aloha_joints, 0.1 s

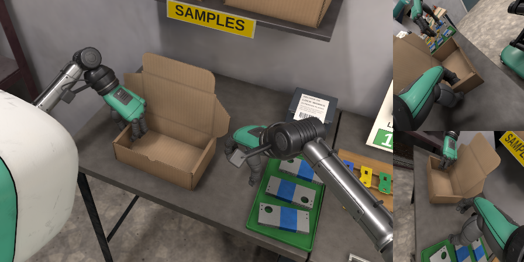R joints 86 58 -83 106 86 -53 -3, 514 -137 958, 1 0 -100, 63 78 1, 65, tips 15 6 124, 24 86 125, 7 86 125, -10 40 66, -21 39 60. L joints 47 21 -17 75 65 -99 -72, 544 175 884, 3 1 -100, 1 100 1, 4, tips 14 -37 123, 22 -56 124, 5 -56 124, -10 -44 55, -22 -42 51. Torso joints 263. Base. Camera 36 -227 1549, 64 27 -71, 42 -91 3
[0.820, 0.372, -0.299, 1.300, 1.135, -1.734, -1.250, 0.04, 0.014, -0.037, 0.123, 0.022, -0.056, 0.124, 0.005, -0.056, 0.124, -0.010, -0.044, 0.055, -0.022, -0.042, 0.051, 1.501, 1.008, -1.451, 1.856, 1.502, -0.917, -0.057, 0.68, 0.015, 0.006, 0.124, 0.024, 0.086, 0.125, 0.007, 0.086, 0.125, -0.010, 0.040, 0.066, -0.021, 0.039, 0.060, 0.263, 0.000, 0.000, 0.000]

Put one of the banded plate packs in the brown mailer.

[0.818, 0.369, -0.302, 1.282, 1.132, -1.727, -1.258, 0.00, 0.016, -0.065, 0.110, 0.021, -0.044, 0.119, 0.005, -0.044, 0.118, -0.010, -0.043, 0.056, -0.021, -0.042, 0.051, 1.515, 1.095, -1.480, 1.919, 1.400, -0.906, 0.138, 0.68, 0.015, 0.006, 0.124, 0.024, 0.086, 0.125, 0.007, 0.086, 0.125, -0.010, 0.040, 0.066, -0.021, 0.039, 0.059, 0.263, 0.000, 0.000, 0.000]
